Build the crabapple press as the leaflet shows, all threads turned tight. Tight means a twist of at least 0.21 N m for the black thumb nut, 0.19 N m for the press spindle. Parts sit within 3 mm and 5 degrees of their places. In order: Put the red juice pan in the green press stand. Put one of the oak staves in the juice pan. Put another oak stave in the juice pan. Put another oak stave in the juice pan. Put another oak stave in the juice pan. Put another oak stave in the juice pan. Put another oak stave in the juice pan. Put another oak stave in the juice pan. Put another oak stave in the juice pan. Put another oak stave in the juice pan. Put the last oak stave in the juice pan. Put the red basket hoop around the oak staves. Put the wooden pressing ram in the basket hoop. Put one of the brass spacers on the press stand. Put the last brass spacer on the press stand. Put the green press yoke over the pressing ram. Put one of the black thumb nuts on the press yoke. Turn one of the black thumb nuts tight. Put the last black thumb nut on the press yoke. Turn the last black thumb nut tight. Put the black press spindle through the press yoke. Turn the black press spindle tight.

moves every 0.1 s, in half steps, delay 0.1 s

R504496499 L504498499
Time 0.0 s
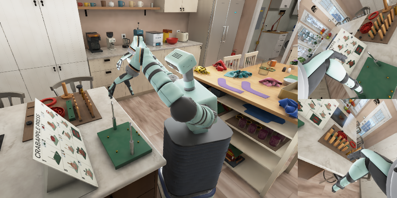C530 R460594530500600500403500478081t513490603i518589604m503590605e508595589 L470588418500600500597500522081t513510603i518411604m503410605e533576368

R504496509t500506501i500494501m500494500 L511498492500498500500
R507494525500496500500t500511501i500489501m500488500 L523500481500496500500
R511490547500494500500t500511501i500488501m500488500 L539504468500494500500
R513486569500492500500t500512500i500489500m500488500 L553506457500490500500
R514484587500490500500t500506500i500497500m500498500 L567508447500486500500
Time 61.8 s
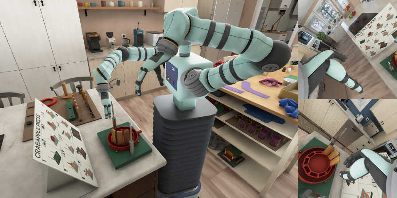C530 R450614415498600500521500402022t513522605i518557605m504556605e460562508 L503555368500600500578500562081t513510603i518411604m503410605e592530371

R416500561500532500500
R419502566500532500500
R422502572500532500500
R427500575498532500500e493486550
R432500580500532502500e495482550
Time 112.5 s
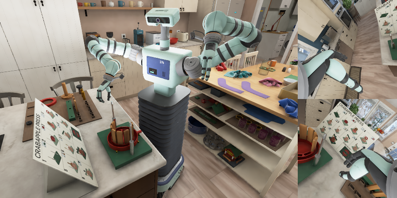C530 R437617455511598486427498431022t513522604i517557605m504557605e406550535 L556555402500600500525500597081t513510603i518411604m503410605e626530459

R403500547495508497500
R401500547495508497500
R403500545495508497500
R403498545493510495500
R401498547493512495500e510498565
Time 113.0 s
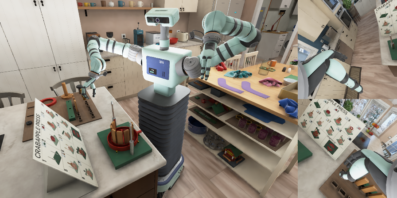C530 R411618467514597481423498437022t513522604i517557605m504557605e403554559 L556555403500600500525500597081t513510603i518411604m503410605e626530459

R401504547495510495500
R405510544495510497500
R414528541493510497500
R427546534493510495500
R457558522495508497500
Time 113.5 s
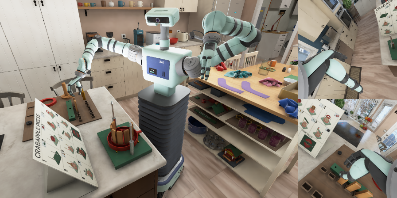C530 R384621479516595474417499444022t513522604i517557605m504557605e405555573 L556555403500600500525500597081t513510603i518411604m503410605e626530459

R484562511498506498500
R499552504
R502536502
R502516502
hold
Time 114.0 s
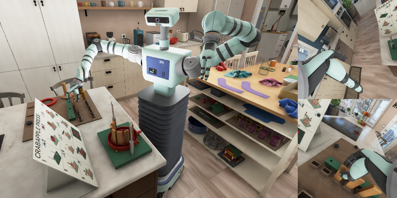C530 R378636482517594471414500448022t513522604i517557605m504557605e404562572 L555555403500600500525500597081t513510603i518411604m503410605e626530459

hold
R502498500
R502498500
Rt500505500i500495500m500494500
Rt500508500i501495500m500493499
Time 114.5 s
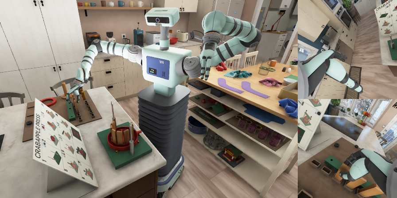C530 R378637481517594471414500448022t513523604i517557605m504557605e403562571 L556555403500600500525500597081t513510603i518411604m503410605e626530459

Rt500509500i501495500m500492499
Rt501510500i500495500m500492498
Ri500494500m500492498
Rt501511498i500494499m500492497
Rt502516496i500493499m500492497
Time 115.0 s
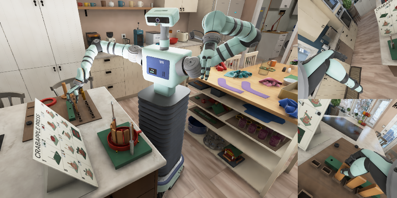C530 R378637481517594471414500448006t513530605i518550605m503548605e403562571 L556555403500600500525500597081t513510603i518411604m503410605e626530459

Rt502518494i499492498
Rt501519493
Rt500518493
Rt500518493
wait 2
R500480502
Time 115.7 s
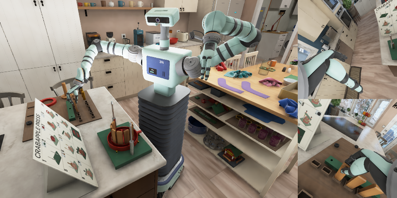C530 R378637481517594471414500448005t513532605i518550606m503548605e403562571 L556555403500600500525500597081t513510603i518411604m503410605e626530459

R502462502
R504450497500490500500
R506444491500478498500
R514446477500468498500e502476489
R521450459498464500500e498482476
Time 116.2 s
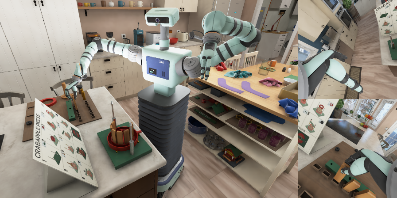C530 R379628480520594473419500442005t513532605i518550606m503548605e405558573 L556555403500600500525500597081t513510603i518411604m503410605e626530459

R531452439498462500500e493492461
R541458427500462498500e490498447
R547464416500464498500e490502435
R550468411498466500500
R555472412498466500500
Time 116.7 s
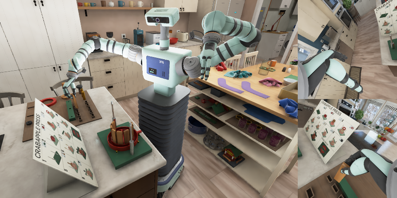C530 R388616463529594481444500417005t513532605i518550606m503548605e403556561 L555555403500600500525500597081t513510603i518411604m503410605e626530459

R556474418498464498500
R559478426498462498500
R563478433498464498500
R568478440498464500500
R574478448498462500500e513506430
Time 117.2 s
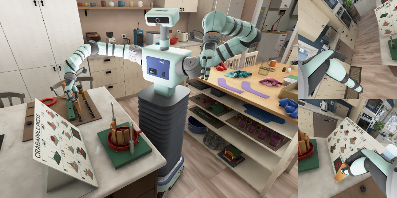C530 R404610442535593491475500403005t513532605i518550606m503548605e402560541 L556555403500600500525500597081t513510603i518411604m503410605e626530459

R579478455500462498500e517506438
R584476460500464498500e519508437
R589478467498464498500e520506443
R595478474498464498500
R600478479498466500500
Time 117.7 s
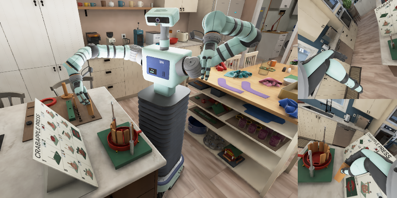C530 R426605429537593503511499401005t513532605i518550606m503548605e407562524 L556555403500600500525500597081t513510603i518411604m503410605e626530459

R603478483500470500500
R601484483500470498500
R595490484500466498500
R573498488498462498500
R550512493498464498500
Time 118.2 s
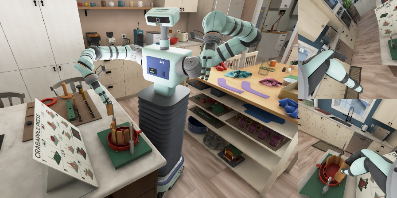C530 R453601424534593515541499409005t513532605i518550606m503548605e415563510 L556555403500600500525500597081t513510603i518411604m503410605e626530459

R524538498500476498500e520546468
R507560503500488498500
R499572504
R499574504498498500500
R501560504
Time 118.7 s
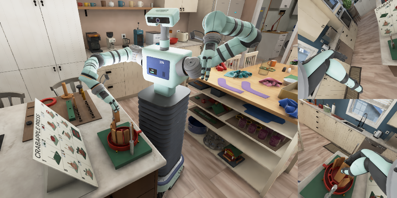C530 R460613422532592520558498419005t513532605i518550606m503548605e419574503 L556555402500600500525500597081t513510603i518411604m503410605e626530459

R500540502
R500518502
R501504504
hold
hold
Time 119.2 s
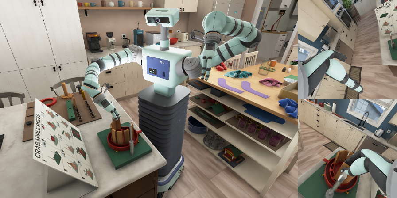C530 R460624422532593520559498419005t513532605i518550606m503548605e420580503 L556555402500600500525500597081t513510603i518411604m503410605e626530459

R499498504498498498500
R499502504494496499500
R501506504492494500500
R501510504494494499500
R499518504
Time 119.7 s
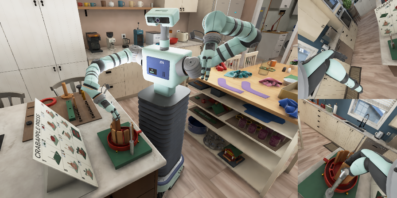C530 R460625422532593518561494421005t513532605i518550606m503548605e419582504 L556555403500600500525500597081t513510603i518411604m503410605e626530459

R499522504
R501522504
R501518504
R499510504
hold
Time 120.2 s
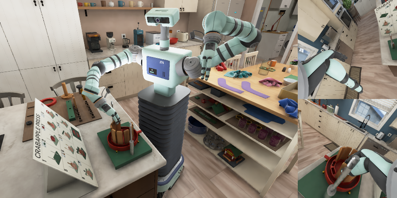C530 R460631423532593517562493422005t513532605i518550606m503548605e420586504 L556555402500600500525500597081t513510603i518411604m503410605e626530459

hold
Rt497493500i500505500m500506500
Rt498493499m500506499
Rt499495499i500505500
Rt499492499i500505500m500507500
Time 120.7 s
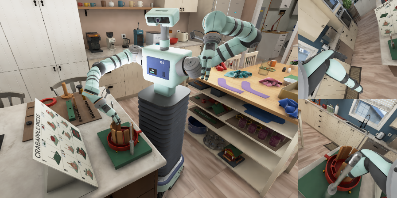C530 R460631423532593517562493422013t511528605i518554606m503553605e420586504 L556555403500600500525500597081t513510603i518411604m503410605e626530459

Rt499496500i500502500m500504501
Rt499498500m501502501
Rt499501500i500500499
hold
hold
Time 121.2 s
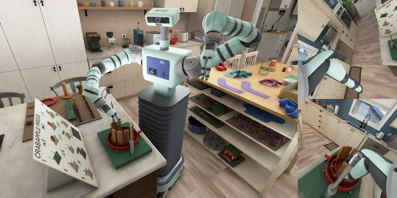C530 R460631423532593517562493422021t510524604i518556606m503557605e420586504 L556555403500600500525500597081t513510603i518411604m503410605e626530459

hold
hold
hold
R500480502t503498500
R500458502e496472499
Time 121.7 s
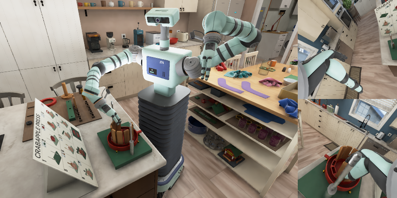C530 R460631423532593517562493422020t510524604i518557605m503557605e420586504 L556555403500600500525500597081t513510603i518411604m503410605e626530459

R501436504e494458499
R499418504e494454501
R497402505t500499500e496448501
R495396507
R486394515e494458509
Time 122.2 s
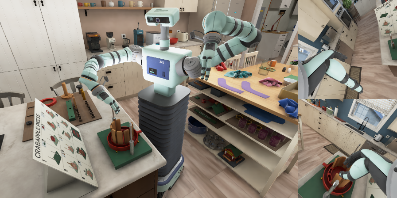C530 R460610423531593517562493422022t513522604i518557605m503557605e418575504 L556555403500600500525500597081t513510603i518411604m503410605e626530459

R472400526500502500500
R453418541500518502500
R435442557503534507500
R425472567504544509500
R420498570504548509500
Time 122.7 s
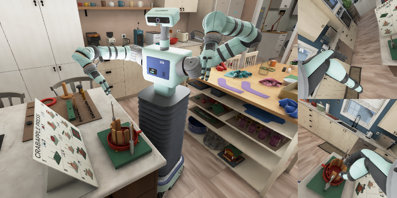C530 R448589432530595512547496412022t513522604i518557605m503557605e411563515 L556555402500600500525500597081t513510603i518411604m503410605e626530459

R419518568506546509500
R421528566506544509500
R423530565504540509500
R423530565504540509500e491484583
R423530565506540509500
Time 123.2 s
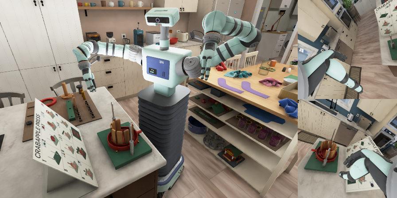C530 R425596450525597503506502400022t513522604i518557605m503557605e402559542 L556555403500600500525500597081t513510603i518411604m503410605e626530459

R423528567506540509500
R423530567504540509500
R423530565504540511500
R423530565504540509500
R423530565504538509500
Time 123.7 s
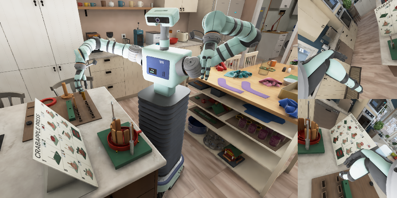C530 R406604466518598499471504404022t513522604i518557605m503557605e403556563 L556555403500600500525500597081t513510603i518411604m503410605e626530459

R425532565506536509500
R426532563506534509500
R426538563504534509500
R430546560504538509500
R439554552504546511500
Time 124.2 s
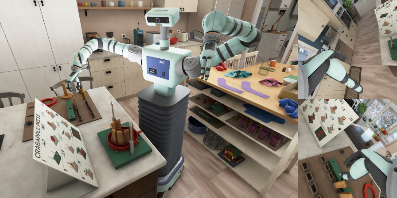C530 R382616485509600498437504422022t513522604i518557605m503557605e405557575 L556555403500600500525500597081t513510603i518411604m503410605e626530459

R449564544504548511500
R470564526504540509500
R488560510503528507500
R500550502501514506500
R504536501500504502500
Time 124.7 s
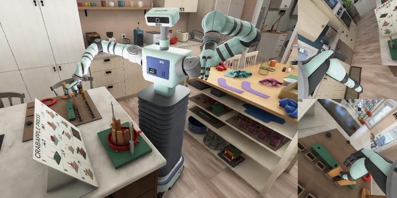C530 R372632493501600499415501447022t513522604i518557605m503557605e404562575 L555555403500600500525500597081t513510603i518411604m503410605e626530459

R502516502e498500490
R502502502e499496496
hold
hold
Rt501505500i500495500m500494500
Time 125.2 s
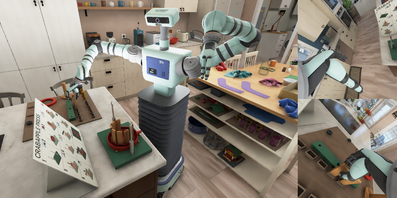C530 R372637493500600499414500449022t513522604i518557605m503557605e404564573 L556555403500600500525500597081t513510603i518411604m503410605e626530459

Rt501509500m500492499
Rt501510500i500495500m500492499
Rt501511499i500494499m500491497
Ri500493499m500492497
Rt501511498i500493499m500491497
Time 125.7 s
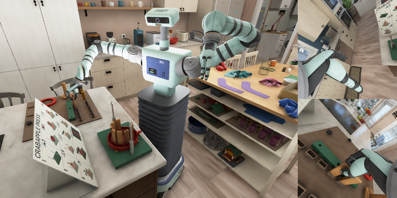C530 R372637493501600499414500449007t514530605i518550605m503549605e404564573 L555555403500600500525500597081t513510603i518411604m503410605e626530459

Rt501515496m501491496
Rt500518494i500493498m501491495
Rt500519493i499492497m501490494
Rt499520493i499492498
Rt499520492
hold
R500494502
R500480502
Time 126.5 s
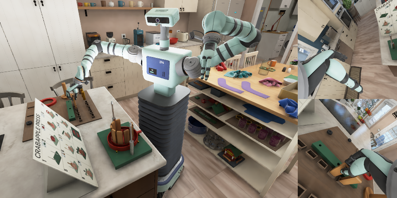C530 R372637493501600499414500449004t513531605i518549606m504548605e404564573 L556555403500600500525500597081t513510603i518411604m503410605e626530459

R502462502
R514442497500496500500
R528426489500492500500
R555428478500490500500
R577440467500490500500
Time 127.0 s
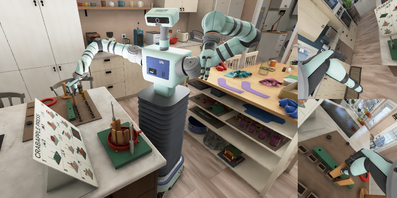C530 R375625491500600499416500446004t513531605i518549606m504548604e405559575 L555555403500600500525500597081t513510603i518411604m503410605e626530459

R588452461500490500500
R592462458500492498500
R594468458500494498500
R596472458500492498500e492482449
R596474458500492498500e494482438
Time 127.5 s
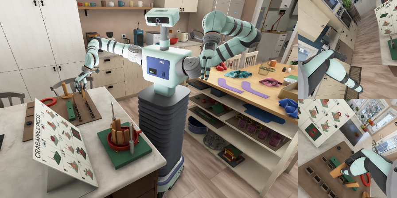C530 R398613481501600499420500440004t513531605i518549606m504548604e404556569 L556555403500600500525500597081t513510603i518411604m503410605e626530459

R593474456500492500500
R593474452500492500500
R590474449500492498500
R589474445498492498500
R587474443498492498500
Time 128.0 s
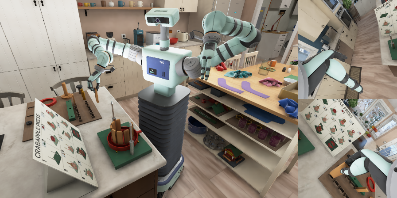C530 R424607468501600499425500434004t513531605i518549606m504548604e403552548 L556555403500600500525500597081t513510603i518411604m503410605e626530459

R585474441500490500500
R582474440500490500500
R580474436498492498500
R577476433498492498500
R577476431498492498500
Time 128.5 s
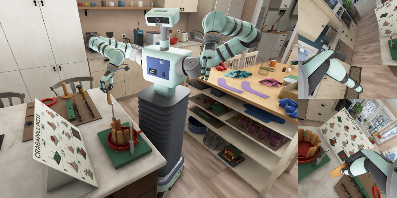C530 R447601450501600499430500428004t513532605i518549606m504548604e412546523 L556555403500600500525500597081t513510603i518411604m503410605e626530459

R575478431498492498500
R575482431498492500500
R574490429498492500500
R569512434498488498500
R558536442498486498500
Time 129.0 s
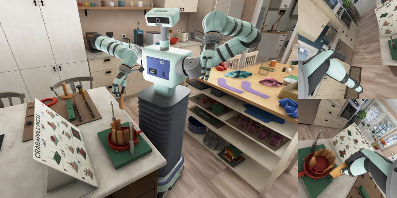C530 R468597430501600499436500423004t513532605i518549606m504548604e429543501 L556555402500600500525500597081t513510603i518411604m503410605e626530459

R533560467498490498500
R510578490
R498582502
R497574505
R499558504
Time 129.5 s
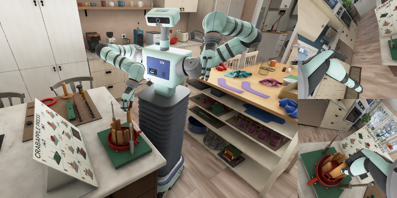C530 R476614422502600499441500419004t513532605i518549606m504548604e434556492 L556555402500600500525500597081t513510603i518411604m503410605e626530459

R501538504e495538497
R501520504e498522498
hold
hold
hold
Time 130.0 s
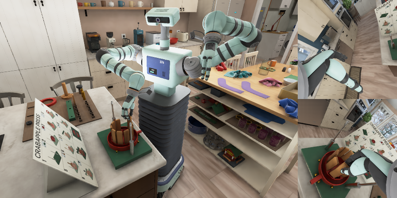C530 R476624422502600498441500419004t513532605i518549606m504548604e434563491 L556555402500600500525500597081t513510603i518411604m503410605e626530459

hold
R498498502498496498500
R496500503495492497500
R494504503493490497500
R494508503495490497500
